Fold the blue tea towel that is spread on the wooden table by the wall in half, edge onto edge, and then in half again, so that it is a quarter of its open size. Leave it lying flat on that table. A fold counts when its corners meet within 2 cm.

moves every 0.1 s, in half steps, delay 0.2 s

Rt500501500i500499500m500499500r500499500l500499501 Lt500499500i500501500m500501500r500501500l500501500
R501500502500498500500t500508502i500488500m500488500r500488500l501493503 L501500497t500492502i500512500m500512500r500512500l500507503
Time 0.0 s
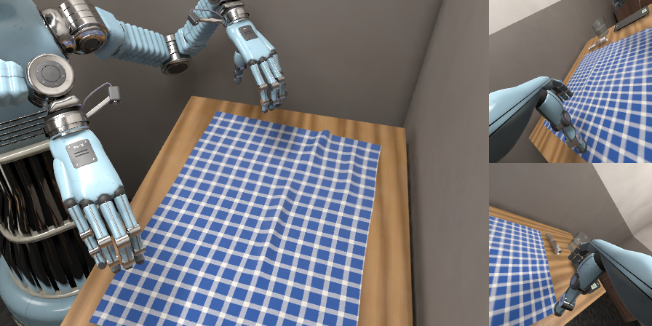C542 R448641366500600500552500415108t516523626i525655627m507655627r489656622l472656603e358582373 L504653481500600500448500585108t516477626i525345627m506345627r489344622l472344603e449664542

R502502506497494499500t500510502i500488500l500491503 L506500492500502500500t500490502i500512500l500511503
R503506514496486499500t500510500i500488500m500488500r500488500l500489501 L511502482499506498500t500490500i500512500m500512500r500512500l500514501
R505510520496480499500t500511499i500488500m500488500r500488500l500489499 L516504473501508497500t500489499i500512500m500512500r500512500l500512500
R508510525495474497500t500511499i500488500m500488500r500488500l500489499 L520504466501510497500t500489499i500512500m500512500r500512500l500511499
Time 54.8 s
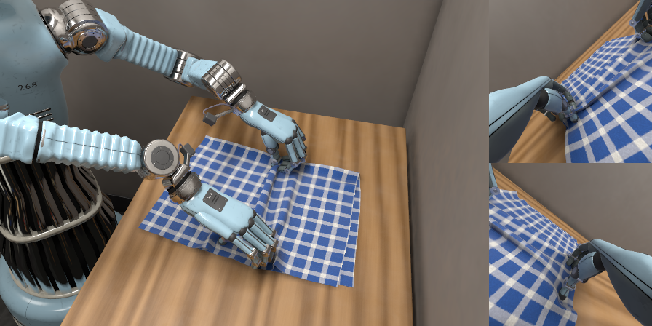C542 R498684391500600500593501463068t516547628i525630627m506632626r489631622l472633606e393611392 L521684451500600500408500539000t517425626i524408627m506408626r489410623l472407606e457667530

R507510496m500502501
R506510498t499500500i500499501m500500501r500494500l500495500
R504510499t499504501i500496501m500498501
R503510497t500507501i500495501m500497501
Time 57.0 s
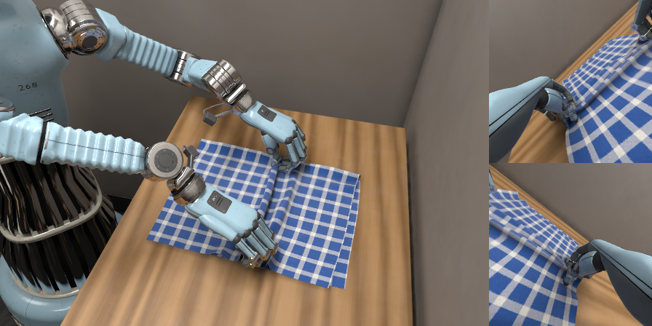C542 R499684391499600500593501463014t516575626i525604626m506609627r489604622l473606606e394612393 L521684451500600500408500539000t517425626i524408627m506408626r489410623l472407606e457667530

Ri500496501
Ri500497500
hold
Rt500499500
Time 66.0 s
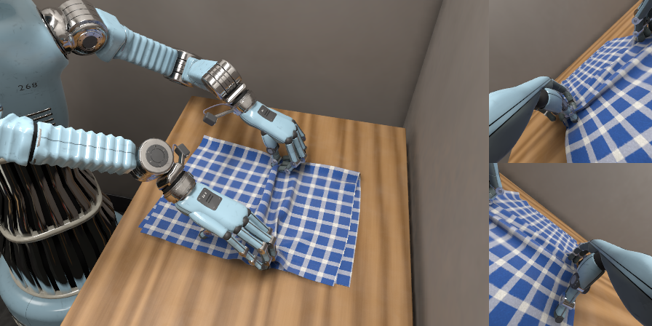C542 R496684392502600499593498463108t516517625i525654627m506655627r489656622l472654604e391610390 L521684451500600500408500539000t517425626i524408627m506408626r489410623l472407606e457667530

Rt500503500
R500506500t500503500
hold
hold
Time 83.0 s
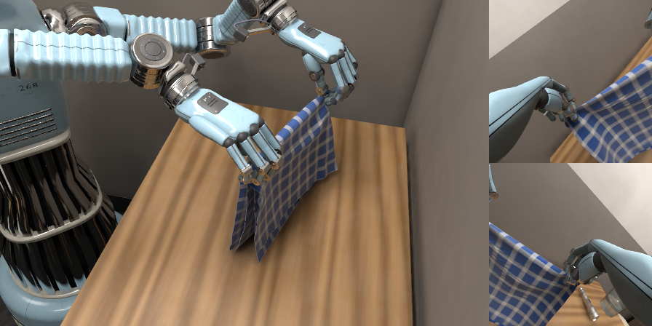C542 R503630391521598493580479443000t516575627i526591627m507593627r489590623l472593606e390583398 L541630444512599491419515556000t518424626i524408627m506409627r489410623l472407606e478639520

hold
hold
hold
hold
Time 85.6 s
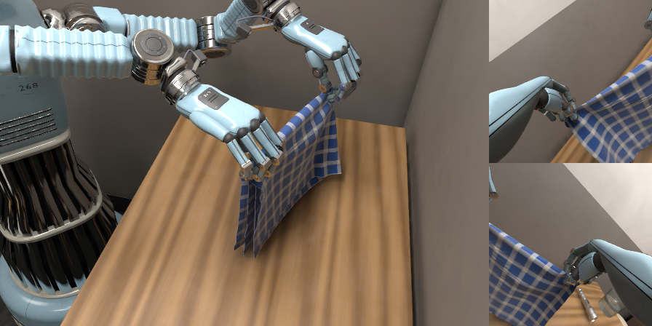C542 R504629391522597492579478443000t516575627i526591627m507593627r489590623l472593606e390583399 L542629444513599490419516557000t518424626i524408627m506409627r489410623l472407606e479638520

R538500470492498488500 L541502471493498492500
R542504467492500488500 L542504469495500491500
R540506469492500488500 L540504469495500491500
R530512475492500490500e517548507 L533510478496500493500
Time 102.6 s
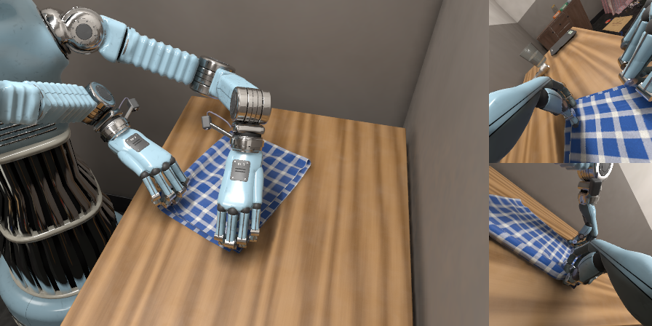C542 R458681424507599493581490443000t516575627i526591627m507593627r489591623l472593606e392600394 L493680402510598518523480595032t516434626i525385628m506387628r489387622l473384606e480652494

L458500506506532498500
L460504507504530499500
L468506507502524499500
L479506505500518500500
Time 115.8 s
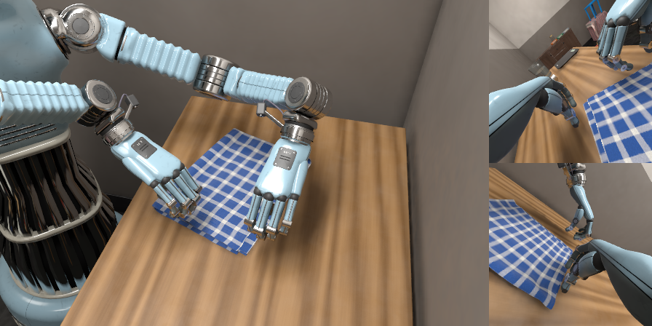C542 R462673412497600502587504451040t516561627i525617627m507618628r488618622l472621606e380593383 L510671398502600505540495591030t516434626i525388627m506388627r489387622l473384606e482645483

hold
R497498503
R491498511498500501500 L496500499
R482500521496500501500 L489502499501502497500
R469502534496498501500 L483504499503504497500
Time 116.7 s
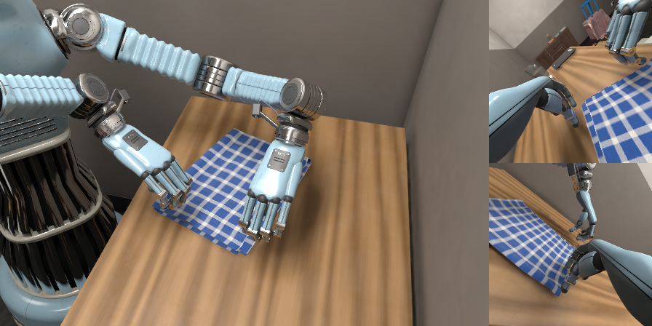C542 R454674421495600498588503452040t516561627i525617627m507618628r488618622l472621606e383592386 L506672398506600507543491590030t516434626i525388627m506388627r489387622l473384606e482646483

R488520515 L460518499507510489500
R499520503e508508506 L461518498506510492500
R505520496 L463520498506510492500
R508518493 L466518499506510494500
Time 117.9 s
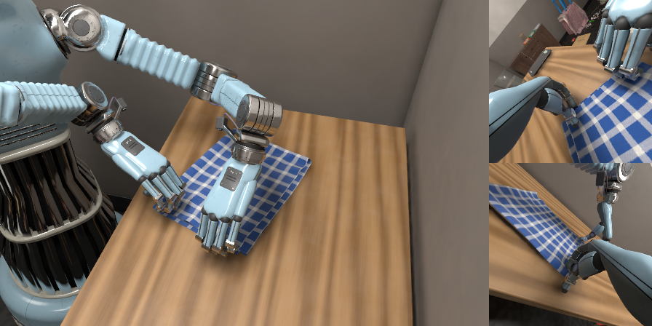C542 R452683424493600497588505454039t516561627i525617627m507617627r488618622l472621606e387596388 L490680397521597515554476581030t516434626i525388627m506388627r489387622l473384606e481650485

L499506503
Ri501501501 L499510504
R498502501 L501510502
Ri501502501 L500508500
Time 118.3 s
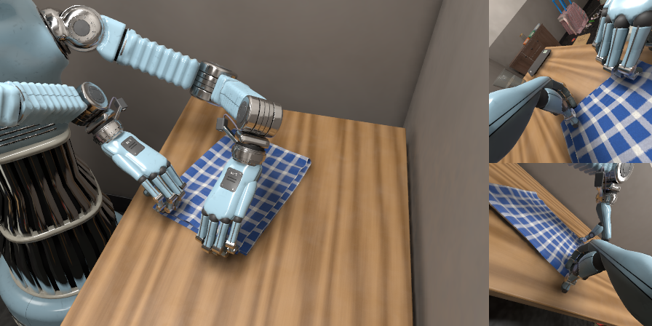C542 R452683424493600497588505454039t516561627i525617627m507617627r488618622l472621606e387596388 L490682398520597515554476581030t516434626i525388627m506388627r489387622l473384606e480651485

Ri500502501 L500506500
hold
L502506499502500499500i500499501
L506506498
L508506497i500498501
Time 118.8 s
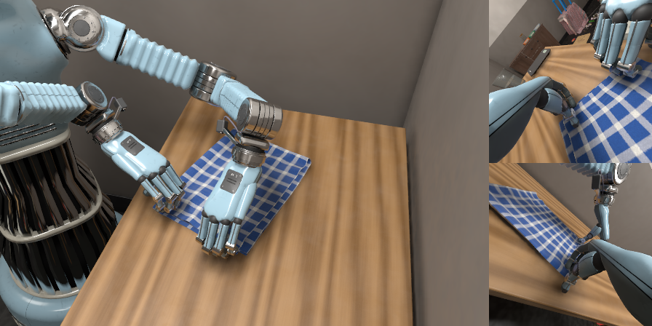C542 R452683424493600496588505454040t516561627i525617628m507617627r488618622l472621606e387596388 L490682398520597515554477581030t516434626i525389627m506388627r489387622l473384606e480651485

L509506497
L509504497i500497501
L509504497
Ri500502500m499501500 L509504495i500497501
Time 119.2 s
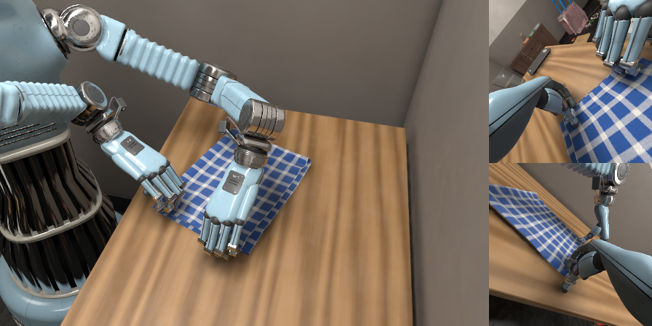C542 R452683424493600496588505454040t516561627i525617628m507617627r488618622l472621606e387596388 L491682397520597515554476581029t516434626i525389627m506388627r489387622l473384606e480650484

L509504495i500496501
L508504497
Li500496502
hold
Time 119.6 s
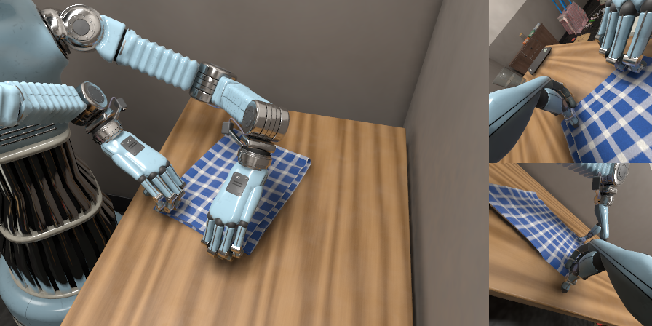C542 R452683424493600496588505454041t516561627i525618627m506618627r488618622l472621606e387596388 L493682396520597515554476581030t516434626i525388627m506388627r489387622l473384606e480650482

Ri501500500m501499501 L502506499
Ri500499500 L502506499
L502502499
Rm500499500 L502496499
L501490502i501497501
Ri500499501m500499500 L498486507501500502500
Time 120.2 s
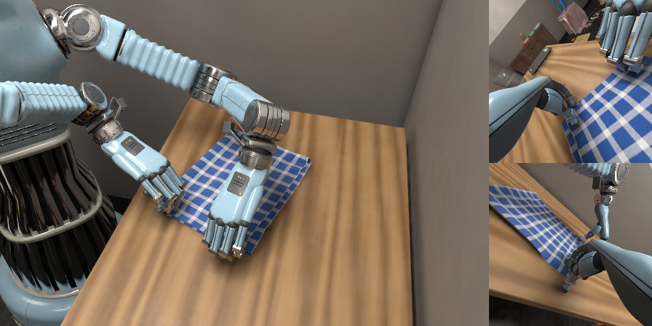C542 R452683424493600496588505454040t516561627i525618627m507618628r488618622l472621606e387596388 L493682396520597515554476581031t516434626i525387628m506388627r489387622l473384606e481650482

L498486518501498504500i500501499
L498490526502498506500i499502499
L498496532502498506500
L500500530502498506500
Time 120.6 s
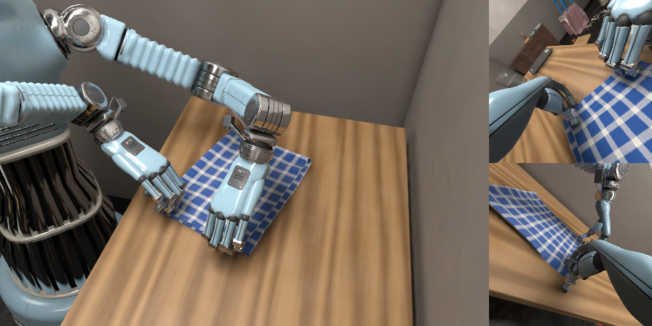C542 R453683424493600496588505454040t516561627i525617628m506617627r488618622l472621606e387596388 L492679400517597516554477581031t516434626i525387628m506388627r489387622l473384606e481649485

L500502523502500506500i500501500
Ri500499500 L501504515
hold
hold
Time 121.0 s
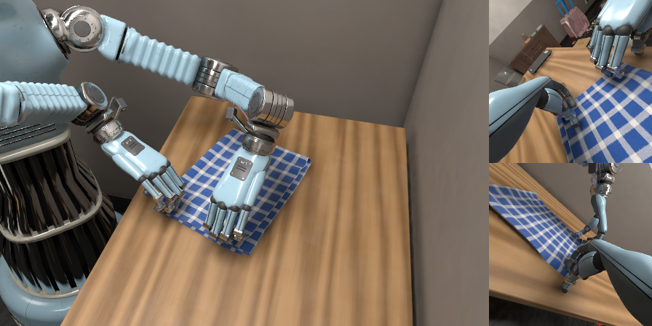C542 R453683424493600496588505454039t516561627i525617628m506617627r488618622l472621606e387596388 L492680405514597517554478581030t516434626i525387628m506388627r489387622l473384606e481649489

Rm500501500
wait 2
L504500499497496503500
Ri501499500 L509502497493492504500
L515504493489488506500
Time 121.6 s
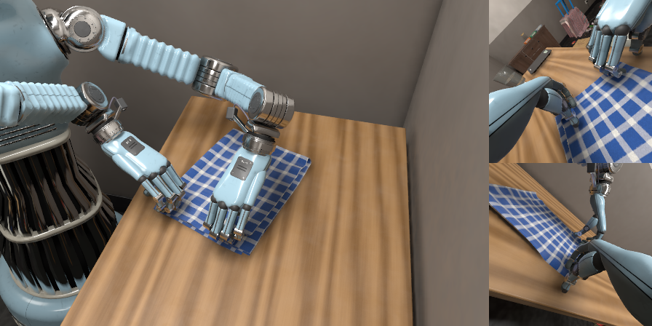C542 R453683424493600496588505454040t516561627i525617628m506617627r488618622l472621606e387596388 L493680405513598517553479582030t516434626i525388628m506388627r489387622l473384606e481649489

L520504489488486508500
L521504487488486508500
L519504487487488506500
Ri499500500 L515504493489488504500
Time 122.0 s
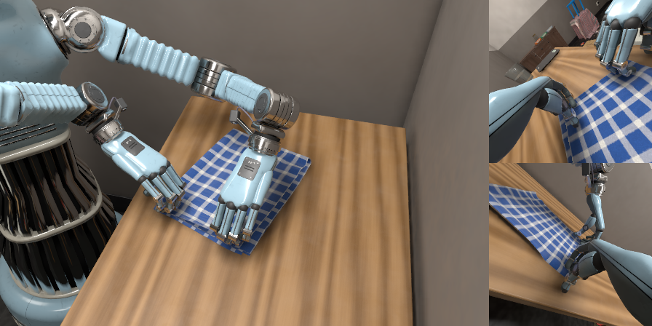C542 R453683424493600496588505454040t516561627i526617627m507618627r488618622l472621606e387596388 L496681403507599510547488587030t516434626i525388628m506388627r489387622l473384606e480652491

Rm500499500 L511504494491490503500
L507502496494494502500
Li500499499
hold
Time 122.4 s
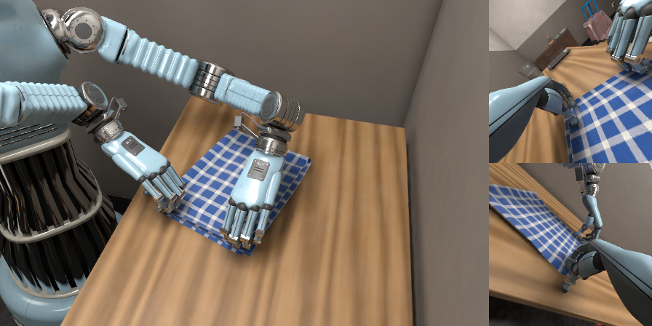C542 R453683424493600496588505454040t516561627i525617627m506617627r488618622l472621606e387596388 L499682401503600503540496591030t516434626i525388628m506388627r489387622l473384606e478655492

hold
hold
Li500500501
L497500499
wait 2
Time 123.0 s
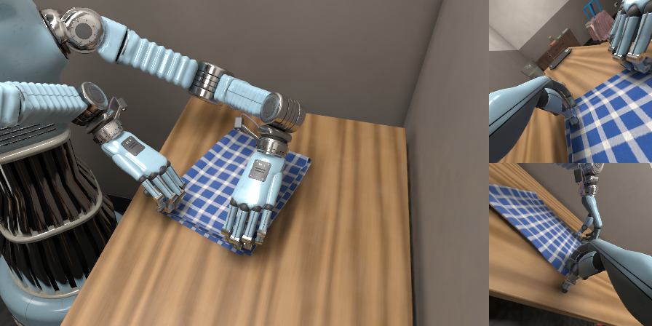C542 R453683424493600497588505454040t516561627i525617627m506617627r488618622l472621606e387596388 L499682401503600503540497592030t516434626i525388627m506388627r489387622l473384606e478655492

hold
R498498501
R498494501
R497486499
R497478499
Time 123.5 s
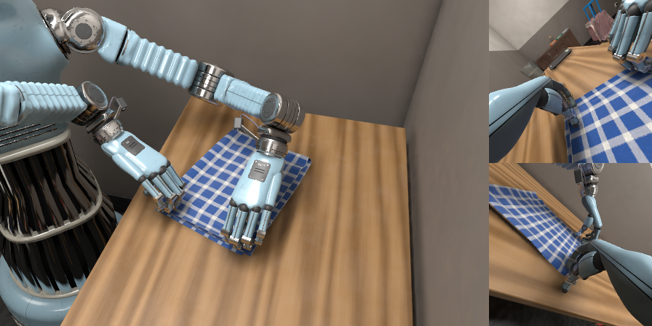C542 R452682424492600497588505454039t516561627i525617627m506617627r488618622l472621606e387596388 L499682400503600503540497592030t516434626i525388628m506388627r489387622l473384606e478655492

R496472499 L497498499
R493470498
R487472498 L496496495501500497500
R482472498 L495494491503500497500
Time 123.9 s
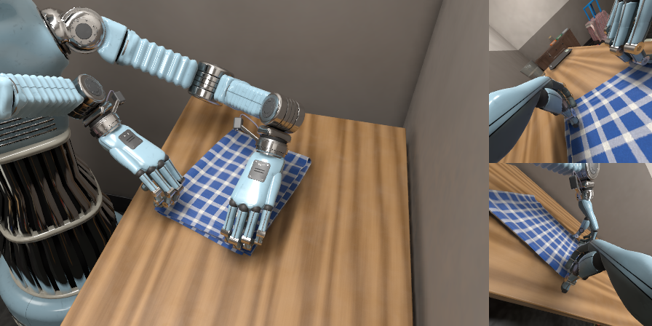C542 R451676424492600497588505454039t516561627i525617627m506617627r488618622l472621606e385592387 L498682400503600503540496592030t516434626i525388628m506388627r489387622l473384606e478655492

R480476496 L494490489504500499500
R480482496 L493486492504500499500
R484486497 L496482495504500499500
R487488498 L497478497504500499500
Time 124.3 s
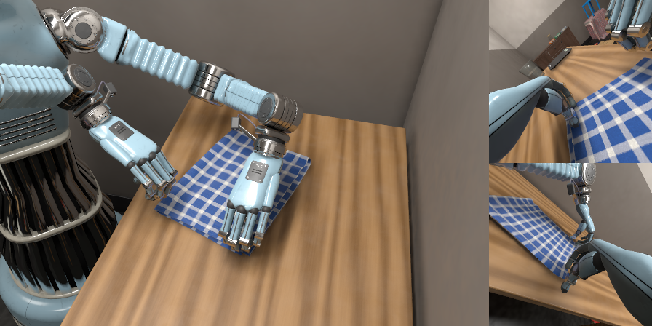C542 R447672423493600497588505454039t516561627i525617627m506617627r488618622l472621606e381588386 L497680398504600505540493591030t516434626i525388628m506388627r489387622l473384606e479653490

R489492499 L497480499504500499500
R492496501 L497484499504500499500
L498492501
L500496500
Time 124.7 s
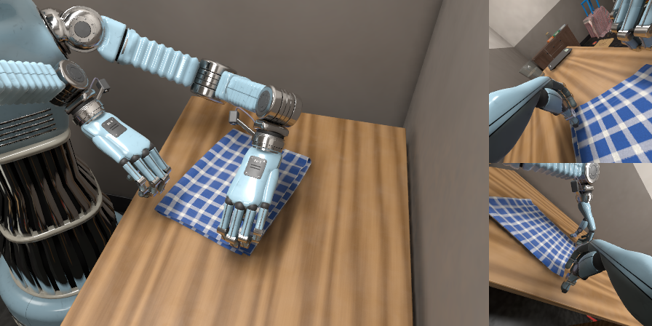C542 R445670423493600497589505454039t516561627i525617627m506617627r488618622l472621606e380586385 L497676398505600508540490591030t516434626i525388628m506388627r489387622l473384606e481651488

R500498500
hold
hold
hold
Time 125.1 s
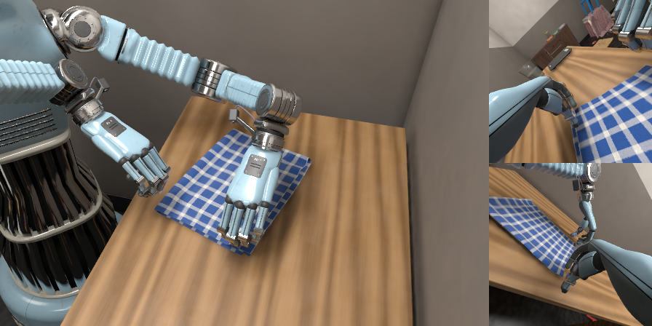C542 R445670423492600497588505454039t516561627i525617627m506617627r488618622l472621606e379586385 L497675398505599508540490591030t516434626i525388628m506388627r489387622l473384606e481650488

L500500494
L502500487
L506500479
L509502476
L506502479
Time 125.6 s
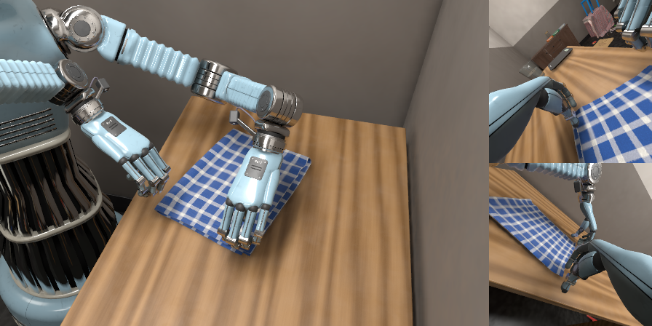C542 R445670423492600497588505454039t516561627i525617627m506617627r488618622l472621606e379586385 L498675395505600509540490591030t516434626i525388628m506388627r489387622l473384606e481650485

L503500484
hold
L499500498
hold
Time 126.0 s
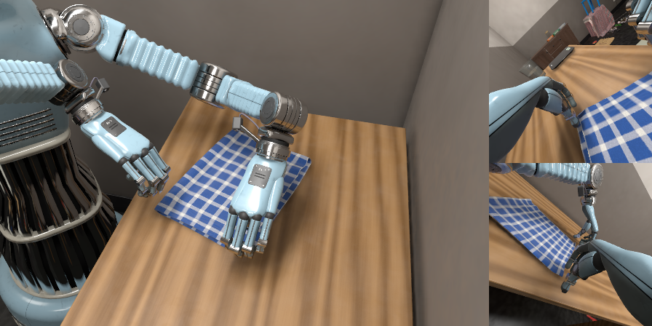C542 R445670423492600497588505454039t516561627i525617627m506617627r488618622l472621606e379586385 L499676392505600509540490591030t516434626i525388628m506388627r489387622l473384606e481649481

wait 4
L501498502
hold
hold
hold
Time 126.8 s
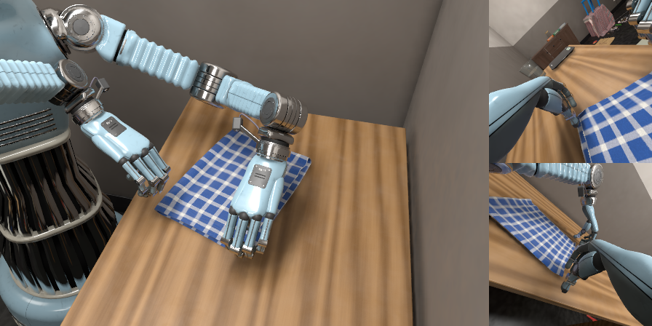C542 R445670423492600497588505454039t516561627i525617627m506617627r488618622l472621606e379586385 L499676392505600508540490591030t516434626i525388628m506388627r489387622l473384606e481649482

L489498504498500501500
L475498508492500503500
L463502515489500504500
L460508518485500507500
L473520513485500507500
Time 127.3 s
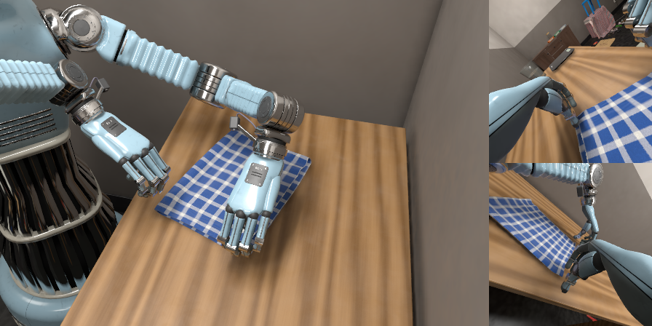C542 R445670423492600497588505454039t516561627i525617627m506617627r488618622l472621606e379586385 L496676393504600505540494592030t516434626i525388628m506388627r489387622l473384606e480653487

L487528506487500506500
L501524496491500505500
L510512486494500502500
L513504477
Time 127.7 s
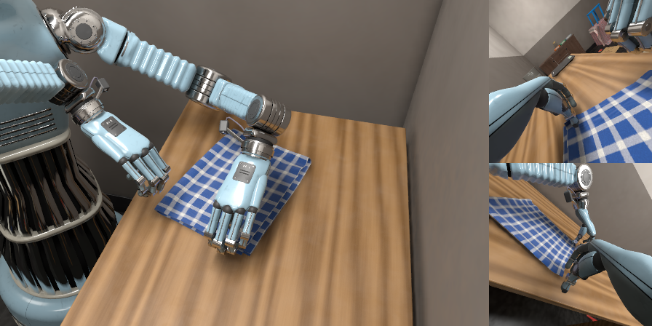C542 R445670423492600497588505454039t516561627i525617627m506617627r488618622l472621606e379586385 L491680395500600495540505592030t516434626i525388628m506388627r489387622l473384606e476659492

L513502475
L512500473
L510500473500500500500
L509500476
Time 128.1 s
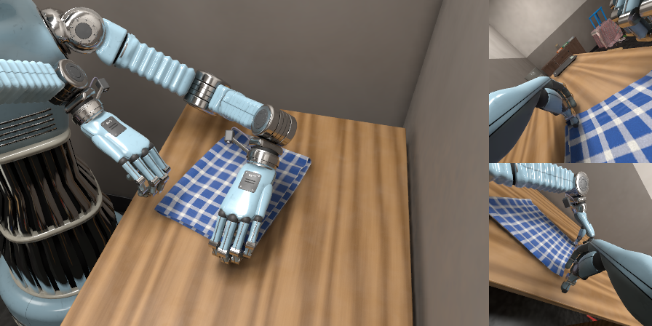C542 R445670423492600497588505454039t516561627i525617627m506617627r488618622l472621606e379586385 L494681389499600493540507591030t516434626i525388628m506388627r489387622l473384606e476659486

L506500481
L502504489
L501506496
L501504497
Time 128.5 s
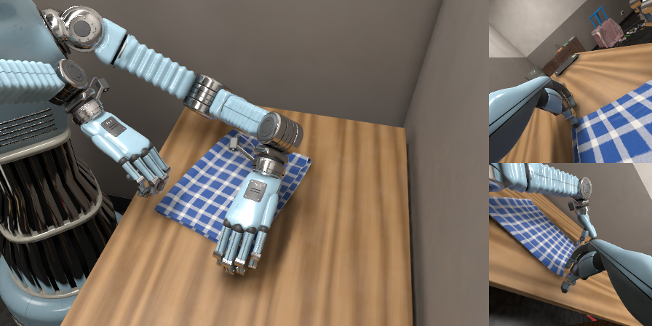C542 R445670423492600497588505454039t516561627i525617627m506617627r488618622l472621606e379586385 L495682385499600493540507591030t516434626i525388628m506388627r489387622l473384606e476658481

hold
hold
hold
L500492500
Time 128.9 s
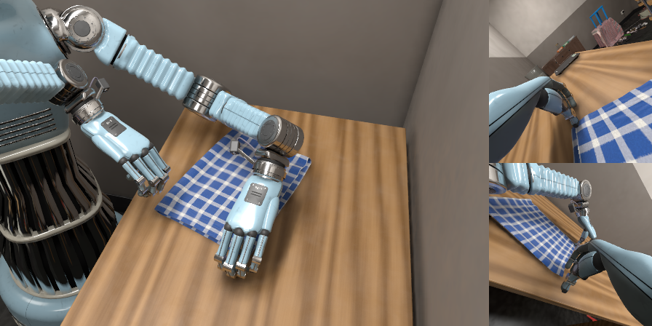C542 R445670423492600497588505454039t516561627i525617627m506617627r488618622l472621606e379586385 L496683384499600493540507591030t516434626i525388628m506388627r489387622l473384606e476658481

L501482497
L509472490506500498500
L517470482511500496500
L521472476515500493500
L524478477515500493500
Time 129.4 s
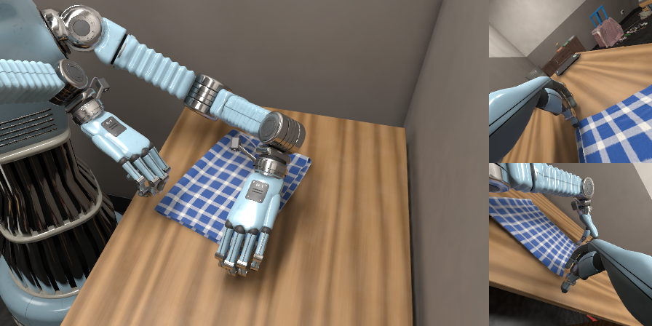C542 R445670423492600497588505454039t516561627i525617627m506617627r488618622l472621606e380586385 L497678383500600496540504592030t516434626i525388628m506388627r489387622l473384606e478653476

L514486487509500495500
L503496495
hold
hold
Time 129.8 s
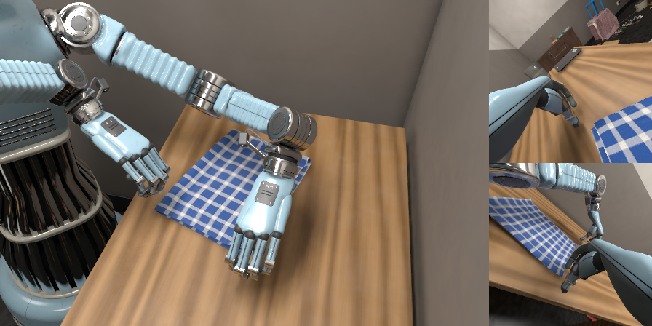C542 R445670423492600497588505454039t516561627i525617627m506617627r488618622l472621606e379586385 L501675379503600504540495591030t516434626i525388628m506388627r489387622l473384606e479647469

R506504498 L493498504496500501500
R516510497 L485500511492500503500
R530520496 L475506519487500506500
R540526495 L468510524484500508500
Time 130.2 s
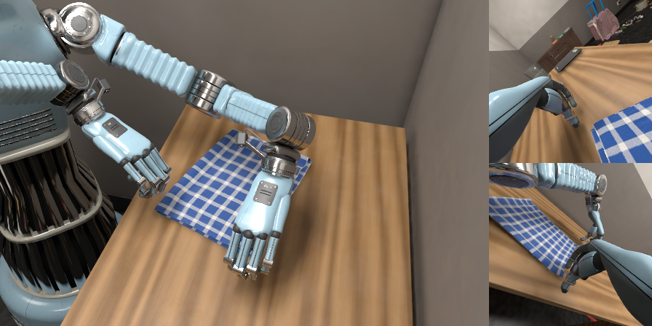C542 R447671422492600497588505454039t516561627i525617627m506617627r488618622l472621606e380587385 L500675380503600502540497592030t516434626i525388628m506388627r489387622l473384606e479649472

R538530493 L470516523484500508500
R530532494 L475520519485500507500
R518532496 L485524511491500505500
R508528497 L493524504
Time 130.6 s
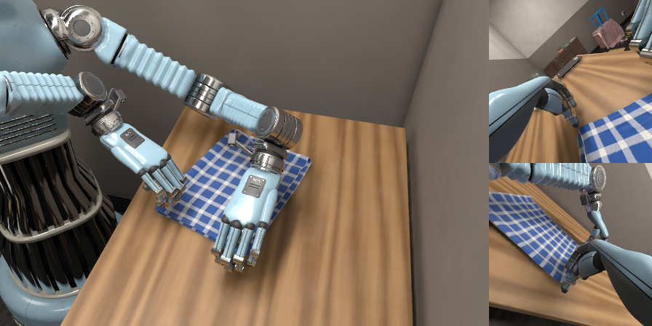C542 R455678421492600497588506454039t516561627i525617627m506617627r488618622l472621606e385593387 L493678384498599489539511591030t516434626i525388628m506388627r489387622l473384606e476658482

R499522498 L498520501
R498514501 L500514500
R498510501 L500508500
R498506501 L500506500
